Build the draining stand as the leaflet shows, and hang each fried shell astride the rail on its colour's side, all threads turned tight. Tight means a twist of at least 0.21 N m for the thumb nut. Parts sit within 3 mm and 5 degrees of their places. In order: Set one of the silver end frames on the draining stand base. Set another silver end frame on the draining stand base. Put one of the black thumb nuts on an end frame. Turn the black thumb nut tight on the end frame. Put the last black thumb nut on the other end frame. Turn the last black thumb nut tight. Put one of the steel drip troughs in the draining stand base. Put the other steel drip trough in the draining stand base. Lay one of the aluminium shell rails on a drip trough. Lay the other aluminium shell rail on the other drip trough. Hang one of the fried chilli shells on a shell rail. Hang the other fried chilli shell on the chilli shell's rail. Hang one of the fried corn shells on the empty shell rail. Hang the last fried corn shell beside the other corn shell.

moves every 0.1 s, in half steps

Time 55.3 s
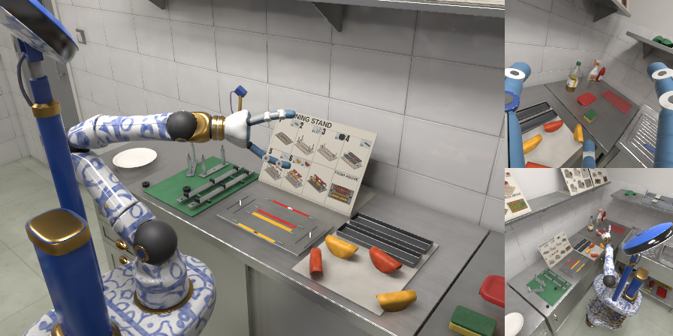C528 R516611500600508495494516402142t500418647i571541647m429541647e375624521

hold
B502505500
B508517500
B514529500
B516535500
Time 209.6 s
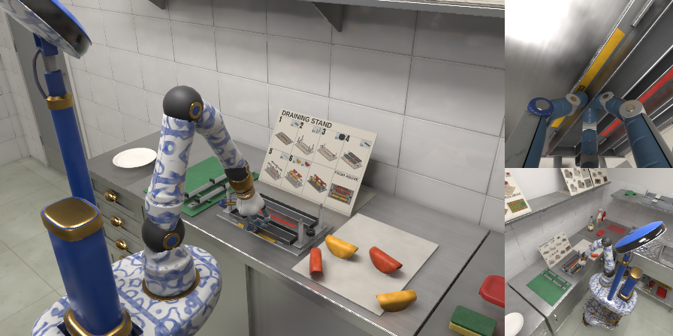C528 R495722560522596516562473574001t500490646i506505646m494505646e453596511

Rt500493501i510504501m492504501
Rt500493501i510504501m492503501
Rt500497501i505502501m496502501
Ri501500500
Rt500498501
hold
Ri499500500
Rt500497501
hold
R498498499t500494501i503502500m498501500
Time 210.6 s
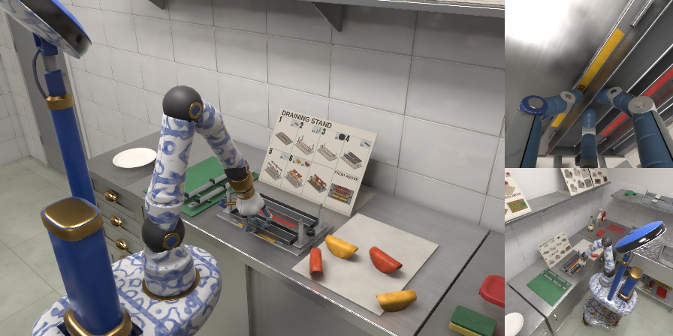C528 R495722560522596516562473574018t500484646i515509647m485509647e453596511

R498484499t500487501i508504500m493504500
R500466500t500480501i512507500m488507500
R499444504t500488500i510506500
R494428513t500496499
R482424532499496502500t500502499
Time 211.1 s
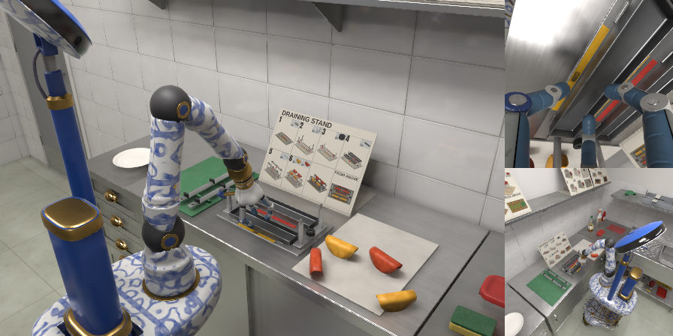C528 R495711561523596516562473574048t500466647i527515647m474515647e445593505

R474430551496488502500t500502500
R468442569493466505500
R463456578492446507500
R462470582494436508500
R461482584495432509500
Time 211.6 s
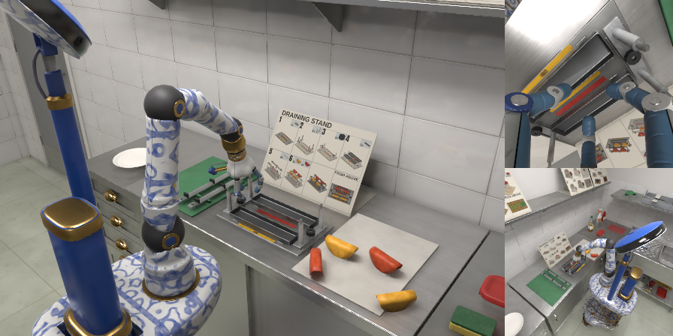C528 R487698576515597517539479590048t500468647i527516647m473516647e444593507

R461488584498432509500
R460492586501432508500
R460496586504432508500
R460498586505430507500
R461500584508432506500
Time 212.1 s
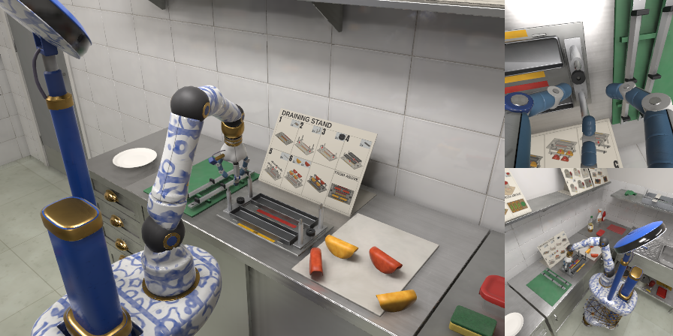C528 R475695601494598519474480595048t500468647i528516647m473516647e458599518

R460506586509434508500
R460514586512436507500
R461524584513440506500
R464540574512460504500
R472552557507480503500
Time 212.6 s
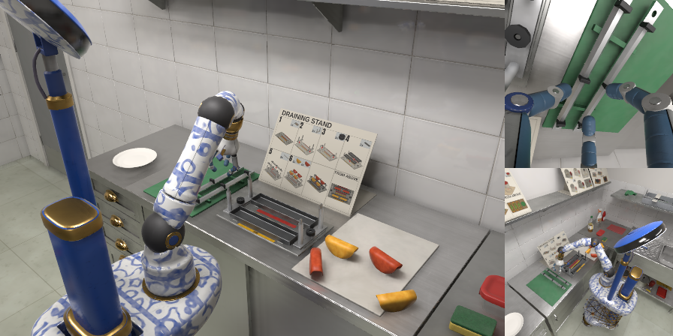C528 R464700623478596520431471566048t500468647i528516647m473516647e471612534

R484550533
R493540515
R499522502
hold
R501500498
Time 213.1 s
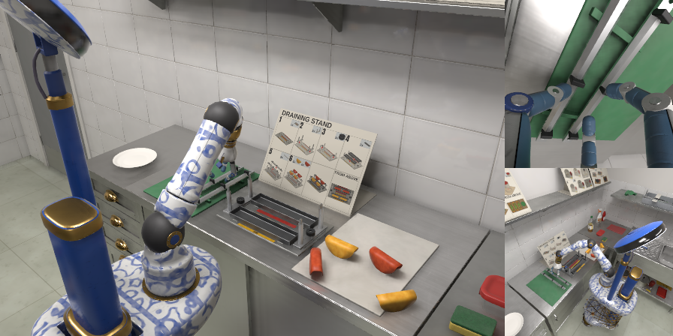C528 R462709628477595521429469564048t500468647i528516647m473516647e473617540

hold
R500502500
R500512500
R498524499
R498538499
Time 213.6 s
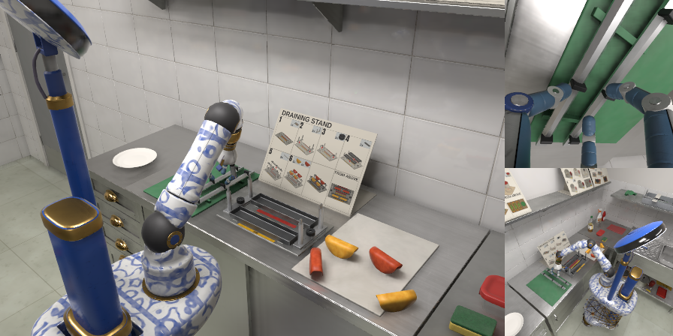C528 R462713628477595521430469564048t500468647i528516647m473516647e474618541

R498544499
R500540500
R500530500
R500516500
hold
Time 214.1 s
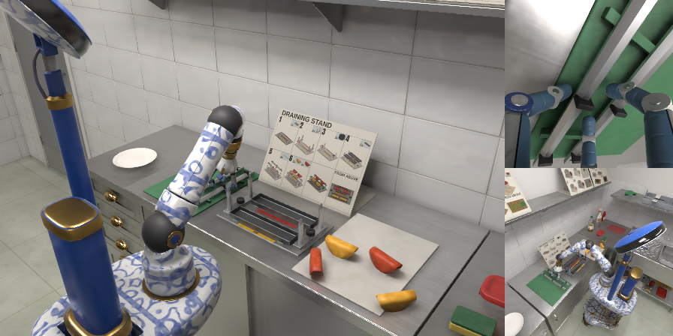C528 R462721628477595521430469564048t500468647i528516647m473516647e475621543

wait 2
Rt500505500i496497500m505497500
hold
Rt500505500i496498500m505497500
Rt500505500i496498500m505497500
Rt500505500i496498500m505497500
